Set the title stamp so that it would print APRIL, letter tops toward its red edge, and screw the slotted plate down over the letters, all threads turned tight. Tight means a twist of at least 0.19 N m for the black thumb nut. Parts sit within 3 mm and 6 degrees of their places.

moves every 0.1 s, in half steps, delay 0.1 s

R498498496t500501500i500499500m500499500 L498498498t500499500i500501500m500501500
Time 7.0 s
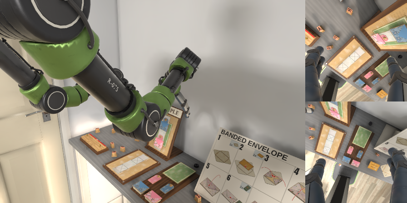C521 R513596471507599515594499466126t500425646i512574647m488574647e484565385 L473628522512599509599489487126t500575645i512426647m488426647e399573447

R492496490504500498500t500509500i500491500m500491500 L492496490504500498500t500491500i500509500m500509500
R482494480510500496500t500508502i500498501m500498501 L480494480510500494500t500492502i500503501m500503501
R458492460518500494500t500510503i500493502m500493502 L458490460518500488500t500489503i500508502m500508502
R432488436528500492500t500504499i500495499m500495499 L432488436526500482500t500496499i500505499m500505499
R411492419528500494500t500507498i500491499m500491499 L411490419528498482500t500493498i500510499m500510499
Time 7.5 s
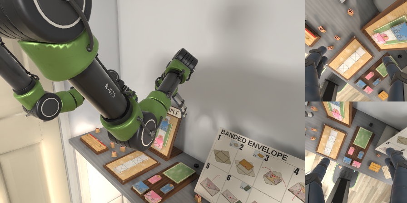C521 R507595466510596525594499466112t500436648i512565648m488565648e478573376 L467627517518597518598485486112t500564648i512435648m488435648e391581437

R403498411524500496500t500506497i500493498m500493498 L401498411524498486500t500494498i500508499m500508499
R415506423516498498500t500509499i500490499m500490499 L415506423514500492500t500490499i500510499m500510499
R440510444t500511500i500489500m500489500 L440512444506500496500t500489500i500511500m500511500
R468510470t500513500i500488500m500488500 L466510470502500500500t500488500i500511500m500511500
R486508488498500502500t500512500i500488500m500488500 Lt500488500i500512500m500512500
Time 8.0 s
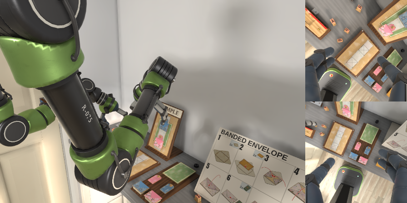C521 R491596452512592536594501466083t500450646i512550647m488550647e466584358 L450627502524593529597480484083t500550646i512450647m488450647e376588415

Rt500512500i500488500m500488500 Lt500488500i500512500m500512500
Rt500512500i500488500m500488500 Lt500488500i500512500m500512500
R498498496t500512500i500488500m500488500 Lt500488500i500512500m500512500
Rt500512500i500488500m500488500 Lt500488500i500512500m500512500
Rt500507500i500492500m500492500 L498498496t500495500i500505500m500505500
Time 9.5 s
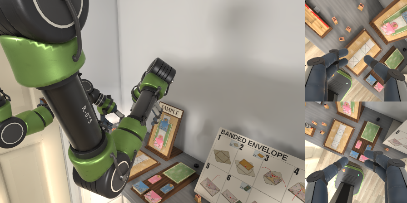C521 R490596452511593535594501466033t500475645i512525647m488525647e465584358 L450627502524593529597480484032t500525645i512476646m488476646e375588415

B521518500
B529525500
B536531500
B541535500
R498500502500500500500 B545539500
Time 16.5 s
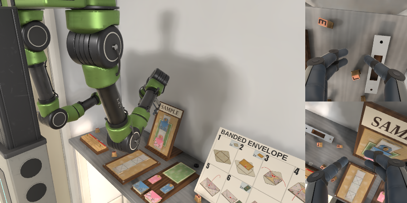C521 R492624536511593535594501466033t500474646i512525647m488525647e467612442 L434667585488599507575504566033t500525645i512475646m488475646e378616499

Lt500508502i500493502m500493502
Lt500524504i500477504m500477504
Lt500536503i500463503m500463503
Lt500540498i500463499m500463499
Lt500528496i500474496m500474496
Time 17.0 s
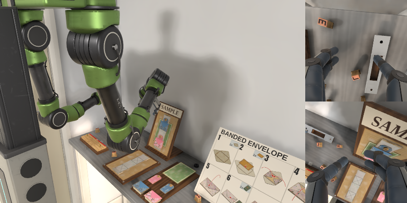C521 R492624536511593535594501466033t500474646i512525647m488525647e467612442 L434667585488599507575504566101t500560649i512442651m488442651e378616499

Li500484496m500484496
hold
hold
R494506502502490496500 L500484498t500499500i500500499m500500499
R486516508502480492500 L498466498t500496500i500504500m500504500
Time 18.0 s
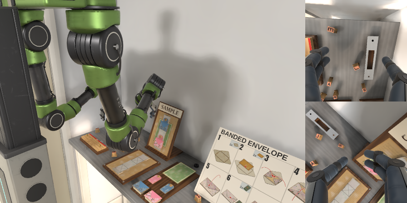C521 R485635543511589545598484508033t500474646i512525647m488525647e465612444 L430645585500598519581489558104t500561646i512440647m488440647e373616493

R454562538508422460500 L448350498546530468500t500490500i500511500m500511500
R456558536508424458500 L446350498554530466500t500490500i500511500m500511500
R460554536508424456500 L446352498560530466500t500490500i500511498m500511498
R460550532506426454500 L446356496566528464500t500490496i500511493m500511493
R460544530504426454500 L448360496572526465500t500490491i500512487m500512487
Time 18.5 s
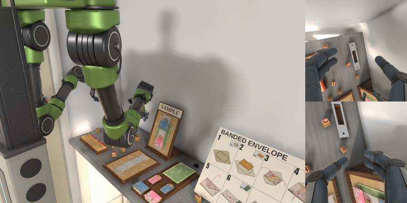C521 R476648552509582556568454557033t500474646i512525647m488525647e462610448 L419613586532579552583450525071t500546645i512458645m488458645e369616477

R460538528498426452500 L452370498572522465500t500488485i500510486m500510486
R462532526494426452500 L456386500570516468500t500494497i500501500m500501500
R462524522490428452500 L466412500556510474500t500489496i500506499m500506499
R462518520488428454500 L474440500542506482500t500497496i500501499m500501499
R462512516484428456500 L486466498t500494496i500507496m500507496
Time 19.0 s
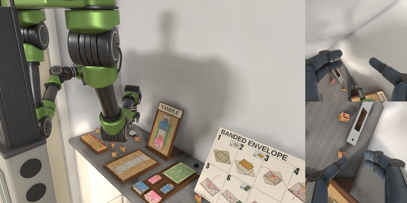C521 R467655558507582557508443582033t500474646i512525647m488525647e457608455 L411589587553540575571430487045t500531634i512469635m488469635e372614468

R462508516482426458500 Lt500489495i500509496m500509496
R464506514480426460500 L498494498504500498500t500502500i500499500m500499500
R466504516482424462500 L500498498t500496494i500503496m500503496
R468504514482422464500 Lt500507498i500495498m500495498
R472504514484422468500 Lt500505499i500496499m500496499
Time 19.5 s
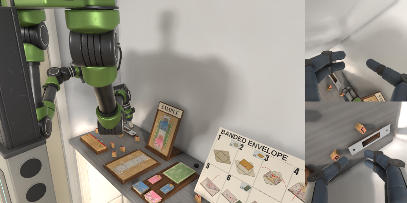C521 R459657562502588547446461575033t500474646i512525647m488525647e452604462 L410587587554535576569430483037t500527628i512473630m488473630e373614468

R474504514484422470500 Lt500506501i500495500m500495500
R474502516486420474500
R476504516488418476500 Li500499500m500499500
R476506514490418480500
R478506516492418482500
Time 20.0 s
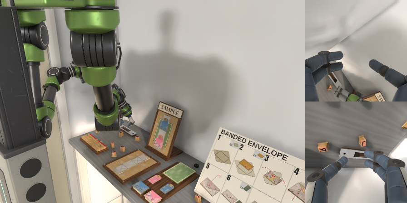C521 R454658566494593536406482530033t500474646i512525647m488525647e449603465 L410587587554535576569430483048t500533629i512468631m488468631e373614468

R480506516492416486500
R482508518494416490500
R484512518498416494500
R484514520500416498500
R484514520502416500500
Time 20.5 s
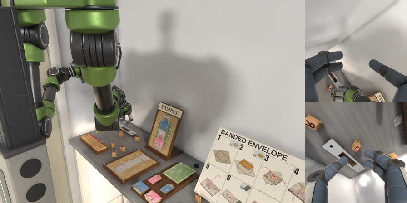C521 R449661570481595524406490468033t500474646i512525647m488525647e450603465 L410587587554535576569430483048t500533629i512468631m488468631e373614468

R486514520504420504500
R488516518506426506500
R492520512506446506500
R494524506506468504500
R498518500
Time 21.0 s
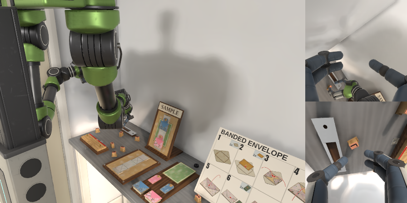C521 R446665574470594514432489427033t500474646i512525647m488525647e453601467 L410587587554535576569430483048t500533629i512468631m488468631e373614468

hold
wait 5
L502498496
hold
hold
hold
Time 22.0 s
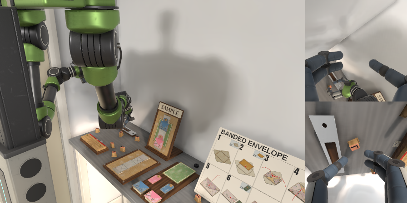C521 R446667574469594514434489426033t500474646i512525647m488525647e453601467 L410587587554535576569430483048t500533629i512468631m488468631e373614468

R500510496 L500498496
R502520496t500501500i500499500m500499500
R504532496t500504499i500497499m500497499
R504536496t500503500i500497500m500497500
R502534496t500503499i500497499m500497499
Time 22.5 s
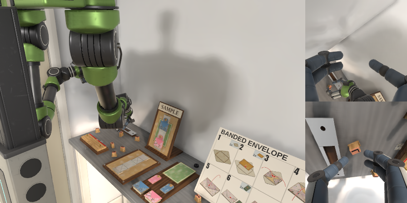C521 R447672573469594514434489426029t500477645i512523646m488523646e453601467 L410587587554535576569430483048t500533629i512468631m488468631e373614468

R500526496t500499500i500501500m500501500
R500514498t500499500i500500501m500500501
Rt500499501i500500501m500500501
hold
Rt500503500i500496500m500496500
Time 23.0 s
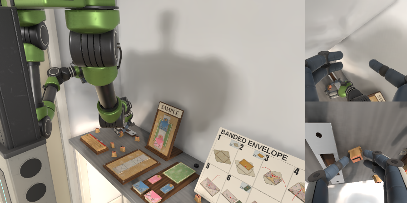C521 R447675573469594514434489426029t500476646i512522647m488522647e453601468 L410587587554535576569430483048t500533629i512468631m488468631e373614468

Rt500506500i500494500m500494500
Ri500494500m500494500
Rt500505500i500495500m500495500
Rt500503499i500497499m500497499
Rt500504498i500496498m500497498
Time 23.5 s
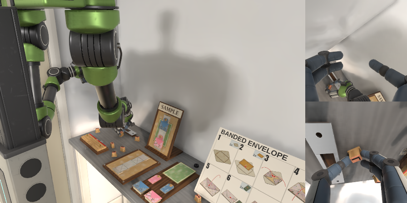C521 R447675573469594514434489426017t500482646i512517647m488515647e453601468 L410587587554535576569430483048t500533629i512468631m488468631e373614468

Rm500498499
Rt500504499i500495499m500498500
hold
hold
Ri500494498
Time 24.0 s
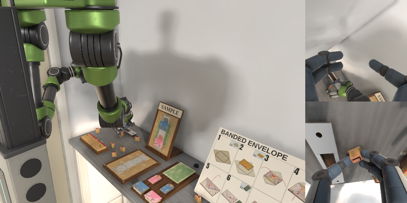C521 R447675573469594514434489426014t500483645i512517647m488512646e453601468 L410587587554535576569430483048t500533629i512468631m488468631e373614468

hold
R500496496
R500484496
R496468494500502498500
R472452480506512492500
R440440462514522486500
R406438441520534482500
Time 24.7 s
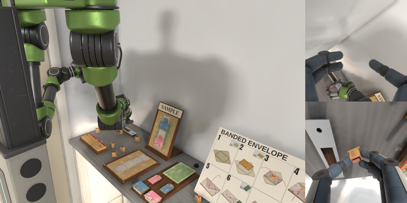C521 R442668571474595519429494430014t500483645i512517647m488512646e450604462 L410587587554535576569430483048t500533629i512468631m488468631e373614468

R383440427520542484500
R371454419510544496500
R369468421498542510500
R380492431484536522500
R396512443476528526500 L502500498
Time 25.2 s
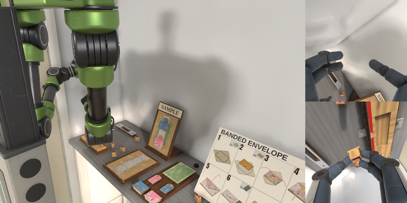C521 R416659555482594530411498454014t500483645i512517647m488512646e441609450 L410587587554535576569430483048t500533629i512468631m488468631e373614468

R428528465480518522500
R460536482
R484530494
R494520498
R498508500
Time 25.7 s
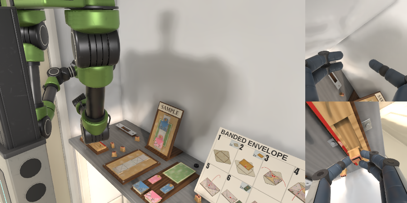C521 R406666551476594524408486462014t500483645i512517647m488512646e438608452 L410587587554535576569430483048t500533629i512468631m488468631e373614468

hold
hold
R500500498
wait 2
R498502498
R494506500
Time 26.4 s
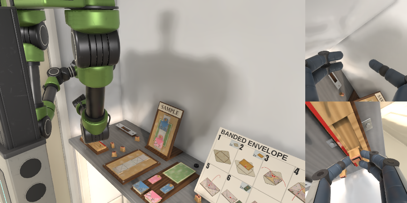C521 R406666551475594523409485462014t500483645i512517647m488512646e438608452 L410587587554535576569430483048t500533629i512468631m488468631e373614468

R492508500
R492508500
R496508500500502500500
R498508498
R500508498
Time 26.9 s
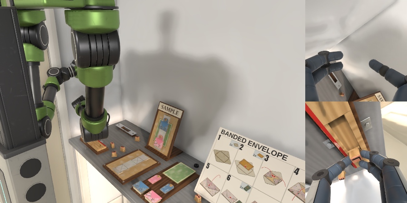C521 R405669552476594523408485463014t500483645i512517647m488512646e437607453 L410587587554535576569430483048t500533629i512468631m488468631e373614468

R500508498500498500500
R498506500500496500500
R498504500500494500500
hold
hold
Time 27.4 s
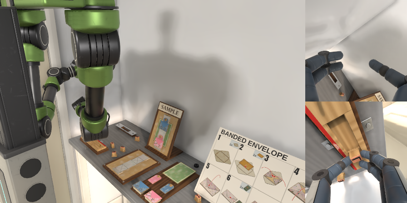C521 R404670552475594523409485461014t500483645i512517647m488512646e437607454 L410587587554535576569430483048t500533629i512468631m488468631e373614468

hold
Rt500501500i500497499
Rt500501500i500499500
Rt500499500i500501500m500501500
Rt500497500i500503500m500503500
Rt500496500i500504500m500505500
hold
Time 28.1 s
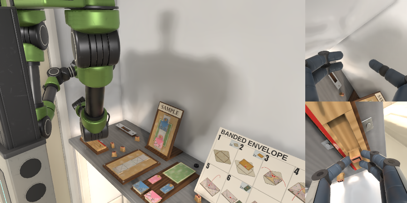C521 R404670552475594523409485461018t500481645i512519647m488514646e437607454 L410587587554535576569430483048t500533629i512468631m488468631e373614468

Rm500505501
Ri500500499
R500492498t500497500i500502499m500505500
R500478498m500504500
R510464490500502498500t500496500i500503500m500505500
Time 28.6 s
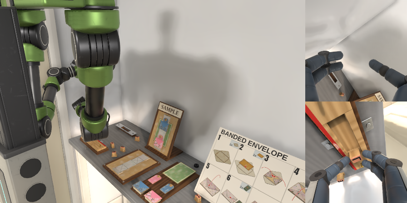C521 R404670552475594523409485461026t500477646i512522646m488520647e437607454 L410587587554535576569430483048t500533629i512468631m488468631e373614468

R534454468500508496500
R564454442500516494500
R591462415502524492500i500501500
R609472399502528490500
R617480391502530490500
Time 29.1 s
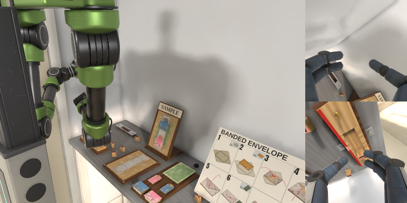C521 R416661542481595526405489470033t500474646i512524647m488524647e444613440 L410587587554535576569430483048t500533629i512468631m488468631e373614468

R619484389502532488500
R621486389500532488500
R621488389500532490500
R621488391500532490500
R621490391500532492500
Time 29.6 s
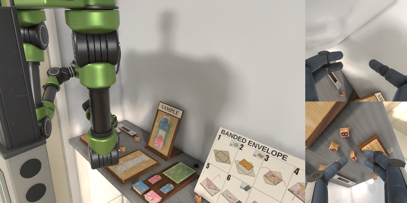C521 R443657518494595530400496493033t500474646i512524647m488524647e453617417 L410587587554535576569430483048t500533629i512468631m488468631e373614468

R621492391498532492500
R621496389498532492500
R621498391496532492500
R621500391496532492500
R621502391494530492500
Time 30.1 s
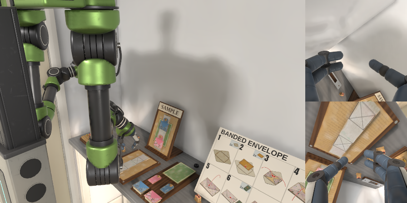C521 R470656495506596528401501517033t500474646i512524647m488524647e454614395 L410587586554535576569430483048t500533629i512468631m488468631e373614468

R621506391494530494500
R621508391494532496500
R621510393494532496500
R621512393492532498500
R623514393492530500500
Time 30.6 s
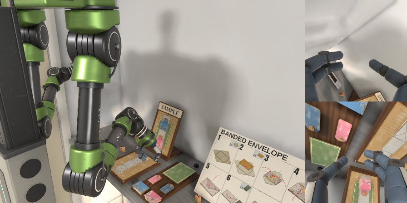C521 R497657471514597522408504539033t500474646i512524647m488524647e440611386 L410587586554535576569430483048t500533629i512468631m488468631e373614468

R623516393492530504500
R623520393490530506500
R623522393490532506500
R621524395488530506500
R613522401488528506500
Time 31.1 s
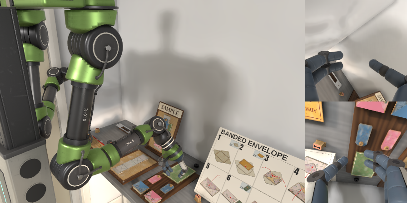C521 R524661448513598513419503559033t500474646i512524647m488524647e434613403 L410587586554535576569430483048t500533629i512468631m488468631e373614468

R595522417490524506500
R564526446
R534528470496508500500
hold
hold
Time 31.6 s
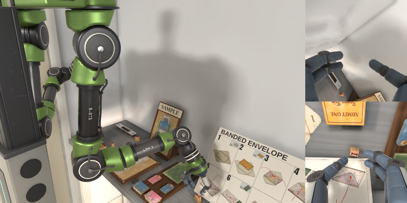C521 R540667434510599506427503568033t500474646i512524647m488524647e441616411 L411587586554535576569430483048t500533629i512468631m488468631e373614468

hold
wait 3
R500500500
hold
R500500500
hold
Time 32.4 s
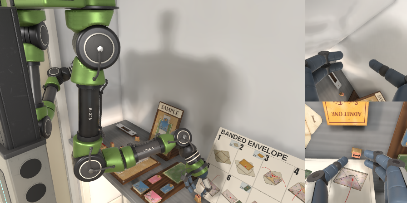C521 R540668434511599506427504569033t500474646i512524647m488524647e441616411 L411587586554535576569430483048t500533629i512468631m488468631e373614468

hold
R500508500
R500518498t500501500m500499500
R502530498500502502500t500504499i500497499m500497499
R502534498t500503500i500498500m500498500
R500532498t500503499i500498499m500497499
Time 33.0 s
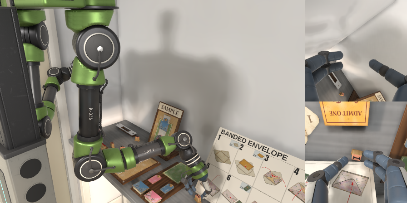C521 R540672434510599506428503569029t500477645i512523646m488523646e442616411 L410587586554535576569430483048t500533629i512468631m488468631e373614468

R500526498t500500501i500499500m500499500
R498516498
Ri500500501
hold
Rt500505499i500497500m500497500
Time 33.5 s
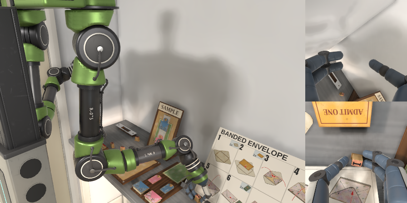C521 R540676434510599506428503569028t500477646i512522647m488522646e442616411 L411587586554535576569430483048t500533629i512468631m488468631e373614468

Rt500507499i500495500m500496500
Ri500495500m500496500
Rt500504500i500495500m500496500
Ri500496500m500496500
Rt500502499i500499499m500499499
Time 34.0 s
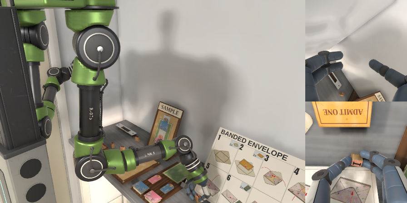C521 R540676434510599506428503569017t500483646i512516647m488518647e442616411 L411587586554535576569430483048t500533629i512468631m488468631e373614468

Rt500503498i500499499m500498499
Rt500505498i500498499m500497499
Rt500504499m500496499
Rt500503500m500495499
Rt500502500
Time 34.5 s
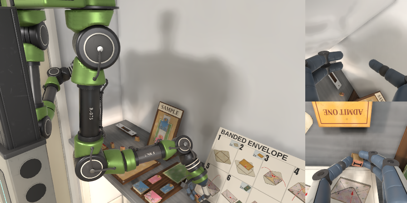C521 R540676434510599506428503569014t500485645i512514645m488519647e442616411 L411587586554535576569430483048t500533629i512468631m488468631e373614468

hold
R500496500
R500484500
R494470504500498498500
R472460522502488496500
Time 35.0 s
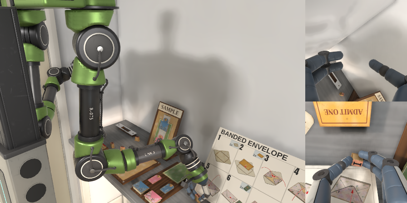C521 R540673434511599506428504569014t500484645i512513645m488518647e442616411 L411587586554535576569430483048t500533629i512468631m488468631e373614468

R442458544504478494500
R412460569506466492500
R395464585506458490500
R383470595506454490500
R381474599508452492500
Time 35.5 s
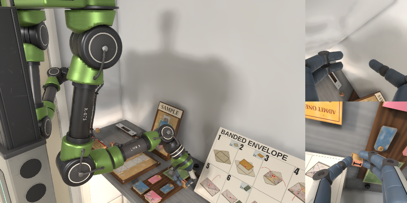C521 R523665450515598511413507550014t500484645i512513645m488518647e432612398 L410587586554535577569430483048t500533629i512468631m488468631e373614468

R381476599508452492500
R381478599508450494500
R381478601506450494500
R379480601506450494500
R379482603506452496500
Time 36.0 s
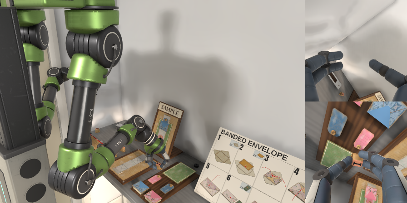C521 R497660472515597521402512515014t500484645i512513645m488518647e442609382 L410587586554535576569430483048t500533629i512468631m488468631e373614468

R379486601504452498500
R379488603504450500500
R379492603504450502500
R379492603504450502500
R379494603502450502500
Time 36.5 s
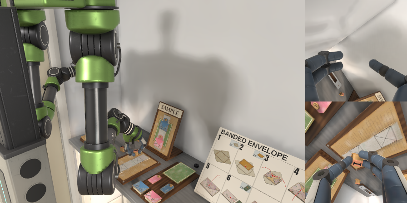C521 R470657494508596528403514479014t500484645i512513645m488518647e456613390 L410587586554535576569430483048t500533629i512468631m488468631e373614468

R379496603500450500500
R379498605498450500500
R379502605494450500500
R379502605492450500500
R379506605488452500500
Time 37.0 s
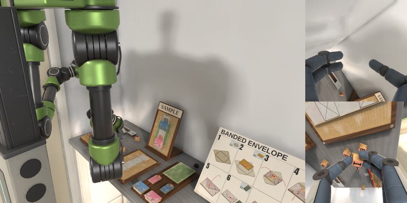C521 R444657517499597526418514445014t500484645i512513645m488518647e455616411 L410587586554535576569430483048t500533629i512468631m488468631e373614468

R379508605484452500500
R379510605482450502500
R381512603482450502500
R393520595484456502500
R411528581486464502500
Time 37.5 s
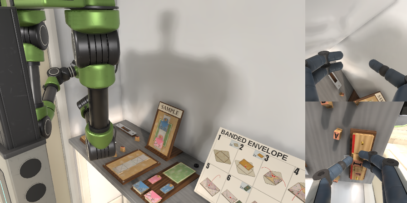C521 R417661539492599511443504418014t500484645i512513645m488518647e444613439 L410587587554535576569430483048t500533629i512468631m488468631e373614468

R440536554492476504500
R468536528
R488530510
R496520502
hold
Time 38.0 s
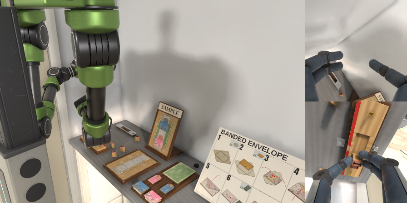C521 R409668547490599506452500412014t500484645i512513645m488518647e440610448 L410587587554535576569430483048t500533629i512468631m488468631e373614468

hold
hold
hold
hold
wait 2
R502498496
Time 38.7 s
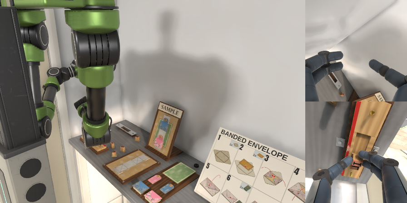C521 R409668547490599506452500412014t500484645i512513645m488518647e440610448 L410587587554535576569430483048t500533629i512468631m488468631e373614468

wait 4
R498498498502500498500
R498500500
R498502500
R498506498
R498508498
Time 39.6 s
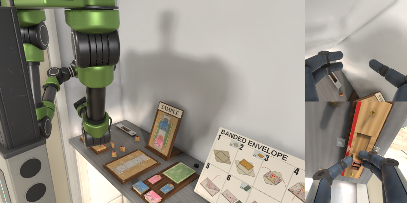C521 R409669547490599507452501412014t500484645i512513645m488518647e440610448 L410587587554535576569430483048t500533629i512468631m488468631e373614468

R498508498502502500500
R498506500502504500500
R498504500500506500500
hold
hold
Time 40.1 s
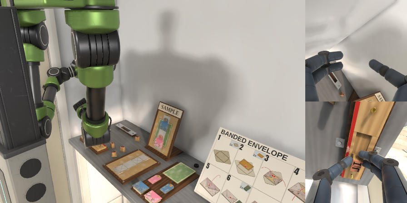C521 R409670548491599507450502414014t500484645i512513645m488518647e439609449 L410587587554535576569430483048t500533629i512468631m488468631e373614468

R500498498
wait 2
Rt500501500m500497499
Rt500501500m500499500
Rt500498500i500502500m500502500
Rt500497500i500503500m500503500
Rt500496500i500504500m500504500
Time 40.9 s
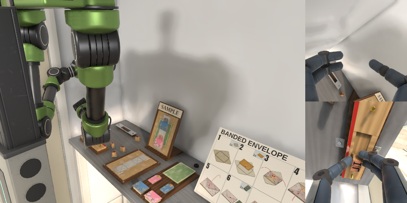C521 R409670548491599507449502414016t500483645i512514645m488520647e439609449 L410587587554535576569430483048t500533629i512468631m488468631e373614468

Rm500502500
Rt500497500i500503501m500499500
Ri500503501
R500492498t500497500i500505501m500501500
R500478496
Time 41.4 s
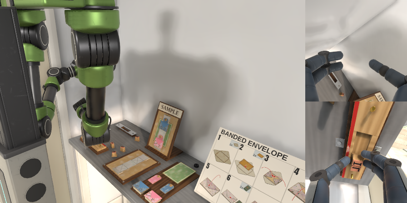C521 R409670548491599507449502414025t500478646i512520646m488521647e439609449 L410587587554535576569430483048t500533629i512468631m488468631e373614468

R510462498506508502500t500496500i500505500m500504500
R530448500512524502500
R554446502520544504500
R574454503524562508500
R586466507526572512500
